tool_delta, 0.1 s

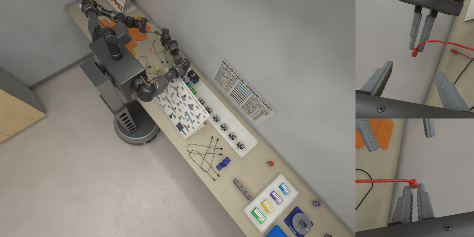R -48 1301 1267, -14 42 90, 26 -86 44, 10. L -133 1286 1283, 93 34 11, -26 85 -45, 72. Base. Camera 2284, 6 94 32, 100 -6 0

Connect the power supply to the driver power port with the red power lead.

R500497501500500501490 L499500501500500500500 B500500500
